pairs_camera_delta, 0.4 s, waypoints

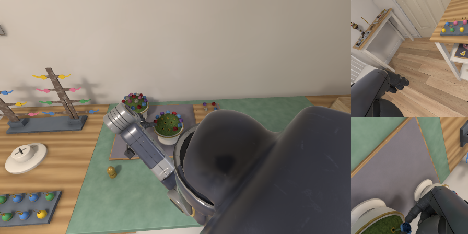R -102 33 700, 65 -2 76, -75 16 64, 7, tips 15 31 124, 15 62 125, 6 44 70, -10 41 62, -21 39 57. L -559 437 35, 0 73 68, 87 34 -36, 96, tips 15 12 123, 21 -106 124, 4 -106 125, -13 -107 122, -28 -104 102. Base. Head -60 43. Camera 638, 0 -73 -68

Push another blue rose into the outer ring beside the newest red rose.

R: position x=+11 y=+3 z=+13 grip=-3 thumb thumb_x=+0 thumb_y=+2 thumb_z=+0 index index_x=+0 index_y=-1 index_z=-1 middle middle_x=+0 middle_y=+0 middle_z=+0 ring ring_x=+0 ring_y=+0 ring_z=+0 little little_x=+0 little_y=+0 little_z=+1 | L: position x=+0 y=+0 z=+0 | base forward=+0 left=+0 turn_left=+0.0 | head pan=+0.2 tilt=+0.0
